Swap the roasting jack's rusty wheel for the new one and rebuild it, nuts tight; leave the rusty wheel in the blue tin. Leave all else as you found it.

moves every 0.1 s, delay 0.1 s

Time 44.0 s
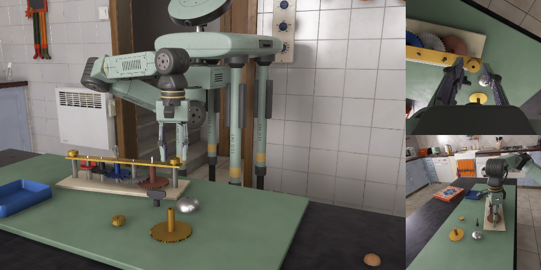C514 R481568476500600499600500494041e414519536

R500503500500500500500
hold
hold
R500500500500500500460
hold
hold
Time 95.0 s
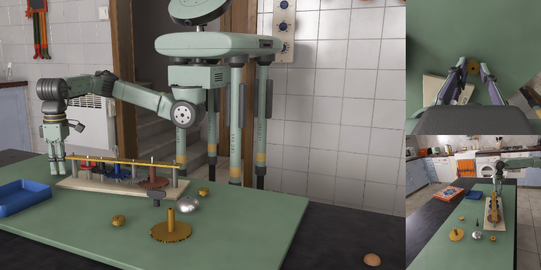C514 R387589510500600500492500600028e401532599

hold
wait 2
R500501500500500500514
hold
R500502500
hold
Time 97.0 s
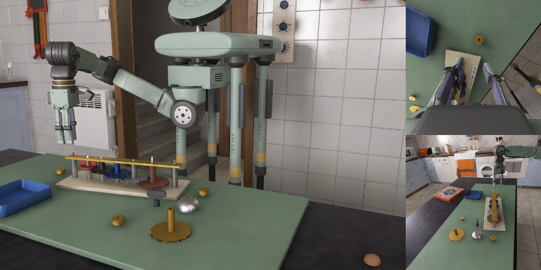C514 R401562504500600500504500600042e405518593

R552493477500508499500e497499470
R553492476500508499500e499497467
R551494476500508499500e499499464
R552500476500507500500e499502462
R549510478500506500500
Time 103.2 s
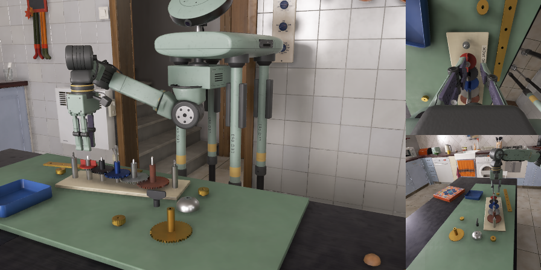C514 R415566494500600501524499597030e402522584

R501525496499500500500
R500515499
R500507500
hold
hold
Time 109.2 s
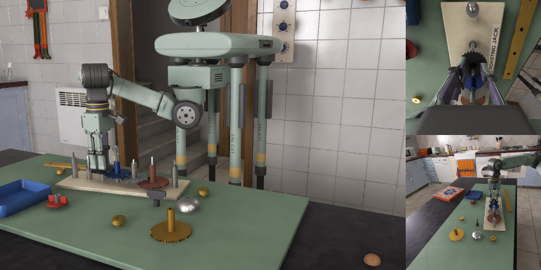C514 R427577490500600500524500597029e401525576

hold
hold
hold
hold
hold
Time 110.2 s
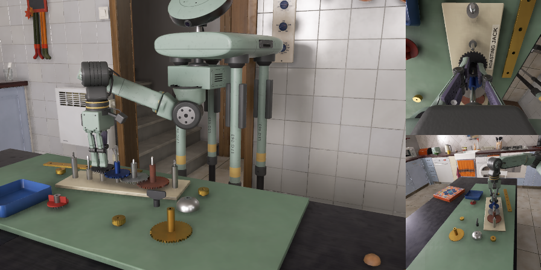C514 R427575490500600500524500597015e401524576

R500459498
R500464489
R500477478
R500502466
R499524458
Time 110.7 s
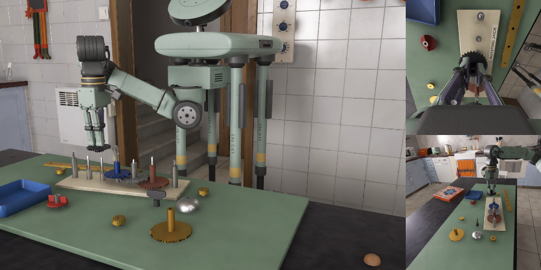C514 R427559484500600500524500597015e404517571

R499536456
R499539458
R500539467
R500539476
R500529487
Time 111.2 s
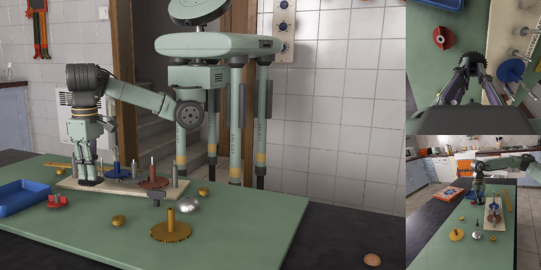C514 R427579463500600501524499597015e405525551

R500518495
R500506499
hold
R500499501
hold
hold
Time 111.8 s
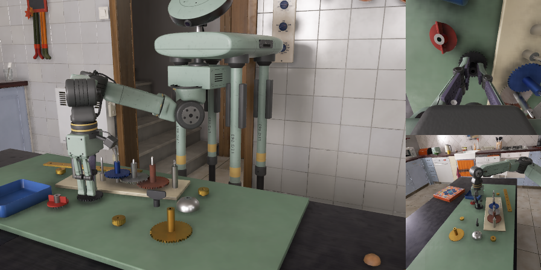C514 R426586461500600500524500597015e404529548

hold
R500500500500500500514
hold
hold
hold
hold
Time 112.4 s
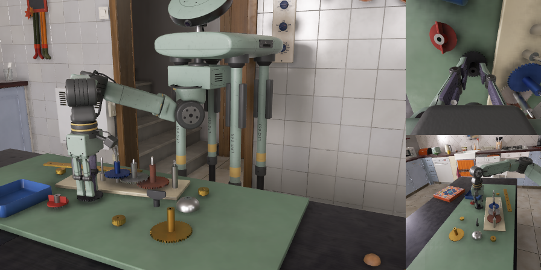C514 R427585461500600500524500597029e404529548

hold
hold
R500489500
R500477501
R501462503
R503454507
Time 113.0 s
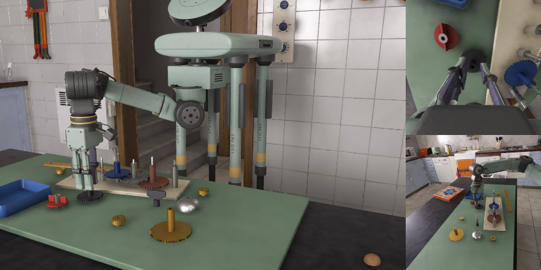C514 R427579461500600500524500597029e405527548

R509455518
R514461528e504476523
R518467537e499486527
R519474541e494499527
R518489540e493505527
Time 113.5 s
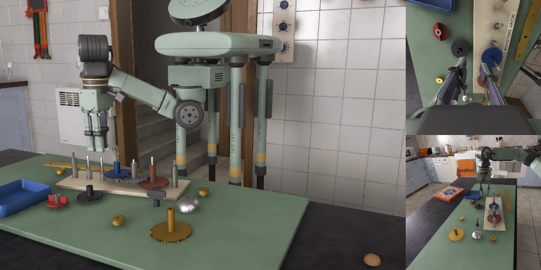C514 R433558474500600499524501597029e407517557

R516505535
R511527523
R505544510
R501548502
R501541500
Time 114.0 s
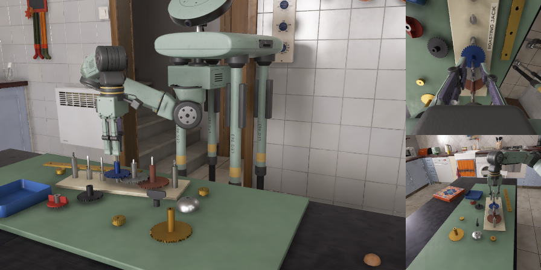C514 R438569487500600500524500597029e402522568

R500527500
R500516500
R500507500
hold
hold
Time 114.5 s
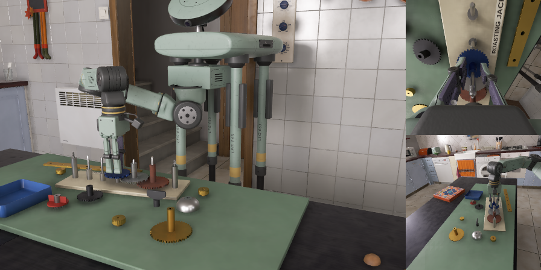C514 R438579487500600500524500597029e400528568

hold
R500500500500500500471
hold
hold
hold
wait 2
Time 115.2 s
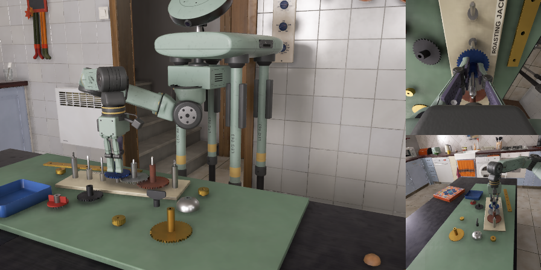C514 R438579487500600500524500597015e400528568

hold
hold
R500489500
R500478500
R500467500
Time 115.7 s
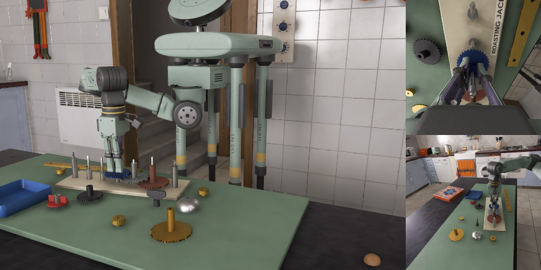C514 R438578487500600500524500597015e400527568

R500461500
R500458500
R500458500
R500459500
R499463496
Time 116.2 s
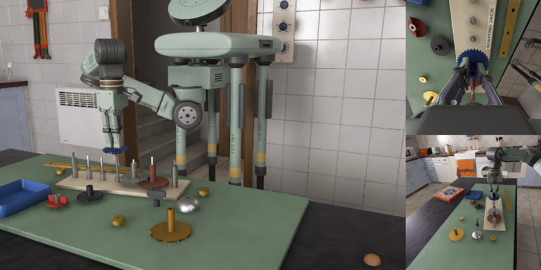C514 R438559487500600500524500597015e404519568

R496477480
R493493462
R491508453
R490517451
R490522454
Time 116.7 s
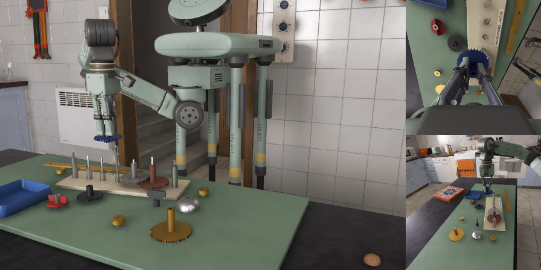C514 R436551473501600501524499597015e408516555

R490524454
R491527455
R492531458
R492537462
R493540469
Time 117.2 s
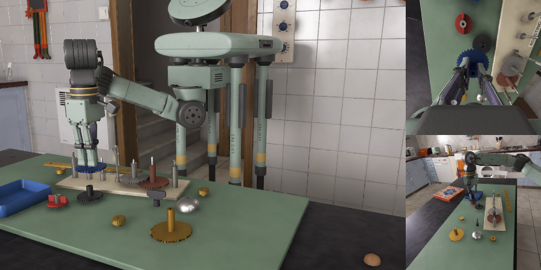C514 R431565450500600501524499597015e412523535

R495540479
R498536488
R500526495
R500514499
R500505501
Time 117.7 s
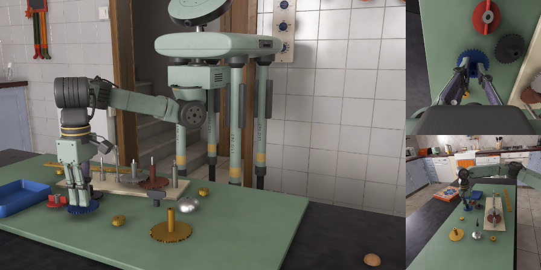C514 R430584439500600500524500597015e413533528

hold
hold
R500499500
R500500500500500500514
hold
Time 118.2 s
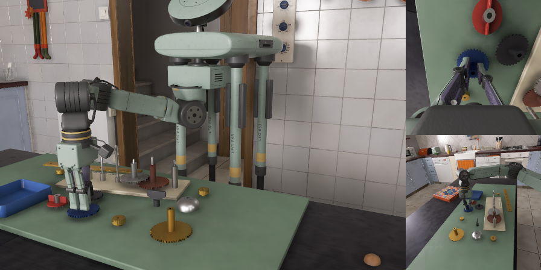C514 R429585440500600500524500597015e413534528

hold
hold
hold
R500488500
R500474501
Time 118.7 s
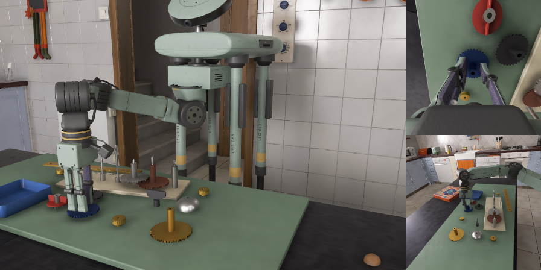C514 R429585440500600500524500597029e413534528

R504460508
R509456517
R516464531
R522477542
R524487549e488484538
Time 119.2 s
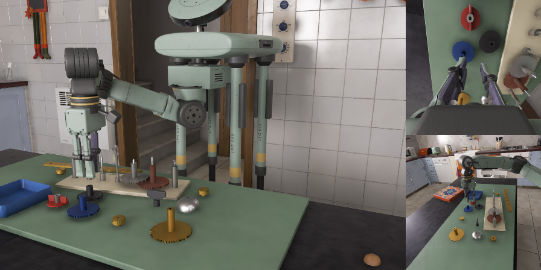C514 R434566449500600499524501597029e413525533

R525491550
R526493551
R526496550
R523510545
R519525537
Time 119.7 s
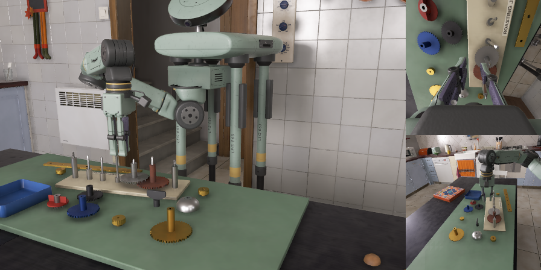C514 R447563476499600499524501597029e407518554

R511538521
R505542508
R501533502
R501518501
R500507500
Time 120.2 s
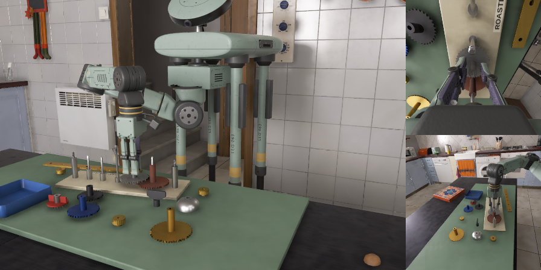C514 R451580484500600500524500597029e403524560

hold
hold
hold
R500500500500500500471
hold
hold
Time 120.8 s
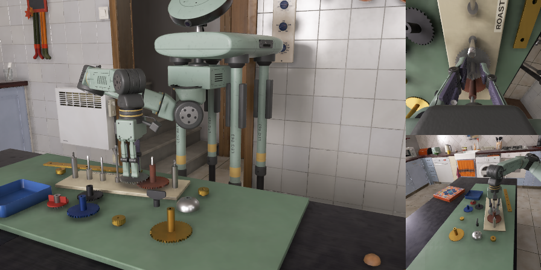C514 R451581484500600500524500597025e402525560

hold
hold
hold
hold
R500489500
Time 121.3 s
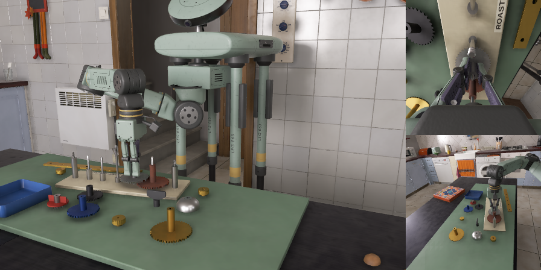C514 R451581484500600500524500597015e402525560

R500478500
R500466500
R500459500
R500457499
R500460496
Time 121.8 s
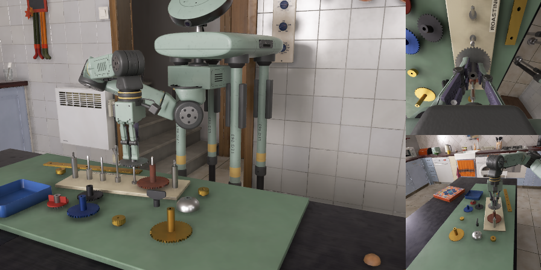C514 R451566484500600500524500597015e404521560

R499477478
R497497460
R496513450
R496521451
R497530457
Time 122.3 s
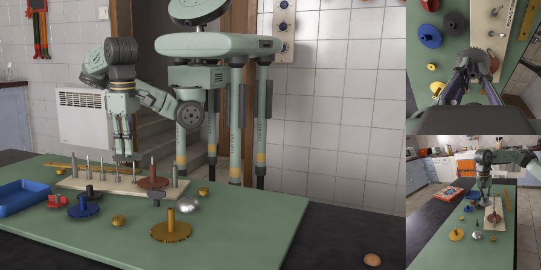C514 R450562467500600501524499597015e409517548

R498539464
R498542476
R499539487
R499527495
R500516499
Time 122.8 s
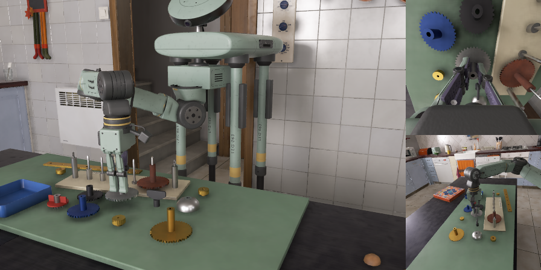C514 R449582453500600500524500597015e411527535

hold
hold
hold
R500501500500500500514
hold
hold
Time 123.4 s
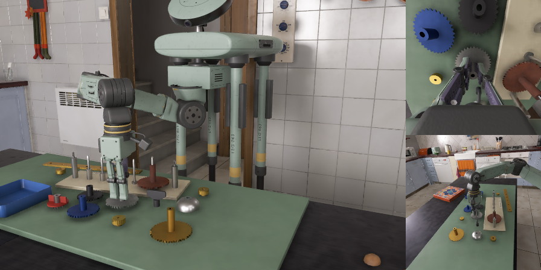C514 R449585453500600500524500597015e410529535

hold
R500500501
hold
hold
hold
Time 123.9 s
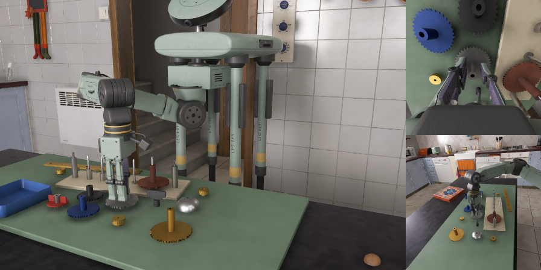C514 R449585453500600500524500597029e410529535

R500487500
R501473501
R503459505
R507455512
R515460525
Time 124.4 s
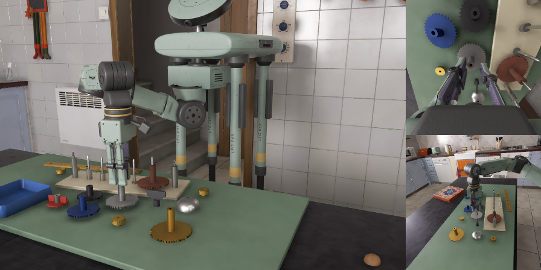C514 R450572455500600500524500597029e412525536

R524472539e496488520
R527481545e491498520
R527488545e492499519
R522509537
R516532527
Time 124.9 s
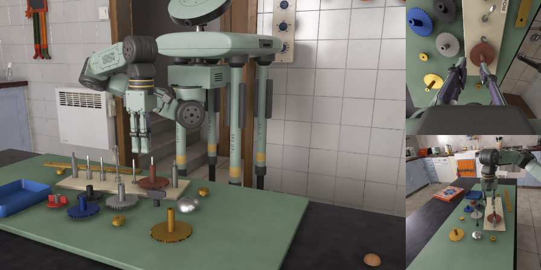C514 R462560475499600499524501597029e410519545

R508546514
R503544504
R501532500
R500519500
R500508501
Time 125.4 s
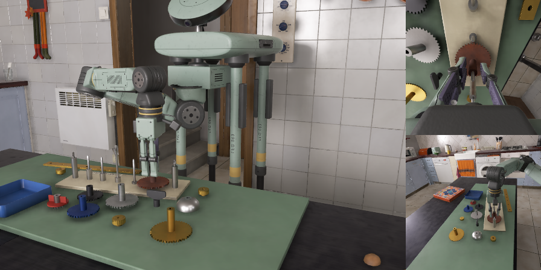C514 R465580480500600500524500597029e405526548

hold
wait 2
R500500499500500500471
hold
R500500500
hold
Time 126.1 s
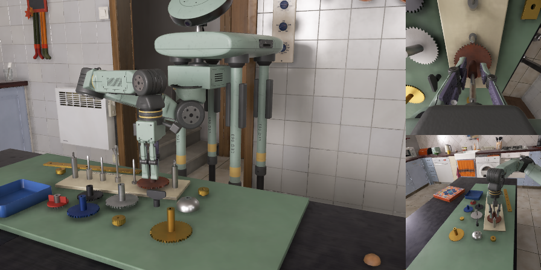C514 R465581480500600500524500597026e405527547

hold
hold
hold
hold
R500489500
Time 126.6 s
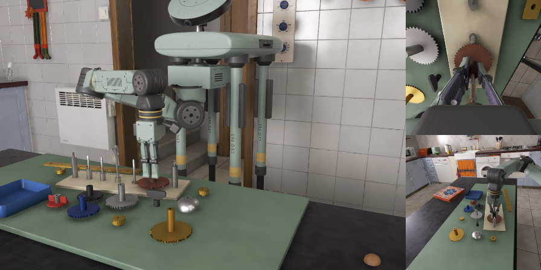C514 R465581480500600500524500597015e405527548

R500477500
R500463500
R500455500
R500447500
R497447500
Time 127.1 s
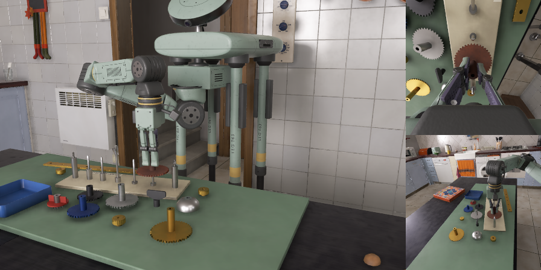C514 R465570480500600500524500597015e407522548

R485452497
R470461492
R457483488
R450496487
R446503487
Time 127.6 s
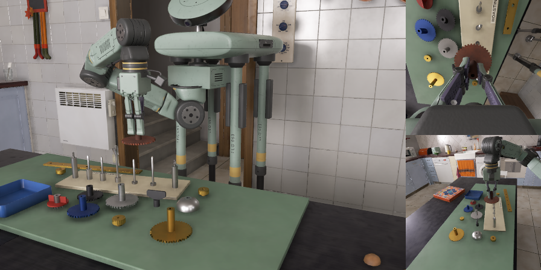C514 R454549477500600500524500597015e409516550

R447505487
R447509486
R448511486
R447513486
R447514487
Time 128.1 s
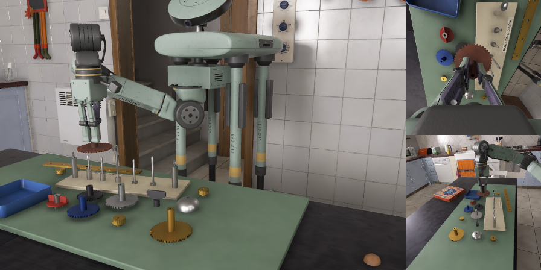C514 R426553470501600500524500597015e405523552

R448514487
R449514486
R449516486
R450518487
R451520487
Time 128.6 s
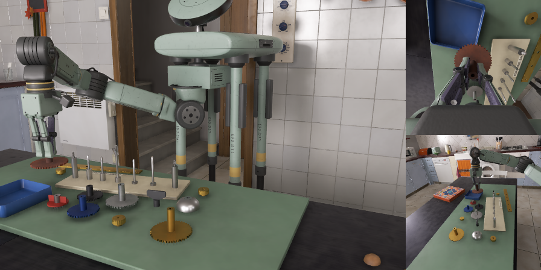C514 R399562462501600500524499597015e404529547

R457521488
R470520491
R484516495
R495507497
hold
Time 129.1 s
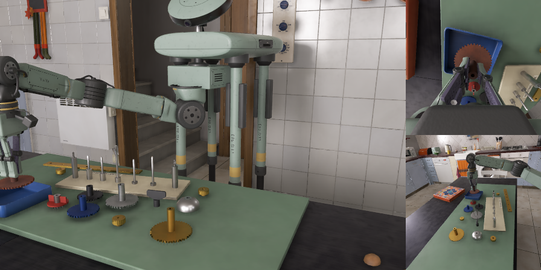C514 R380573457501600500524500597015e406535540

hold
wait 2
R500498500
R500502499
R500509498
R501517498
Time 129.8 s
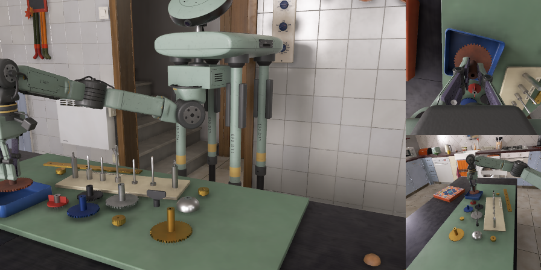C514 R379574457500600500524500597015e405535540

R500522499
R500520500
R500512500
R500504500
R500500500
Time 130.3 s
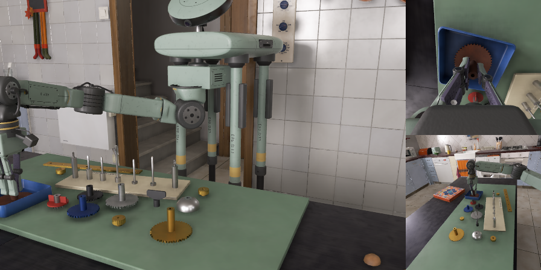C514 R379584456500600500524500597015e404540541

hold
hold
R500500501500500500514
hold
hold
hold
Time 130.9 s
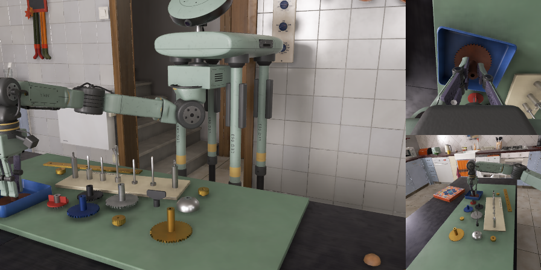C514 R379584456500600500524500597020e404540541

hold
hold
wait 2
R500489500
R502476499
R508463497
